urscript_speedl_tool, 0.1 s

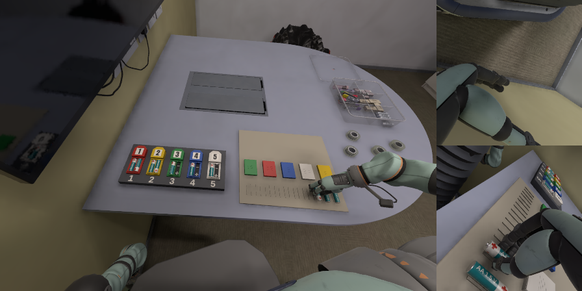R 363 554 207, -5 100 0, -100 -5 7, 9, tips 12 27 105, 18 48 106, 3 49 105. L -303 857 -135, -35 5 -94, -20 -98 3, 81, tips 13 10 103, 18 -89 104, 3 -90 105. Base. Head -17 46. Camera 1326, 4 81 58, 100 -5 0

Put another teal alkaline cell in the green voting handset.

speedl(in_tool([0.001, 0.041, -0.117, 0.00, 0.00, 0.00]), a=5) # right
rq_move(255) # right
set_thumb([0.000, 0.000, 0.000]) # right
set_index([0.000, 0.000, 0.000]) # right
set_middle([0.000, 0.000, 0.000]) # right
speedl(in_tool([0.000, 0.000, 0.000, 0.00, 0.00, 0.00]), a=5) # left
rq_move(0) # left
set_thumb([0.000, 0.000, 0.000]) # left
set_index([0.000, 0.000, 0.000]) # left
set_middle([0.000, 0.000, 0.000]) # left
set_base([0.000, 0.000, 0.00])
set_head([0.00, 0.00])
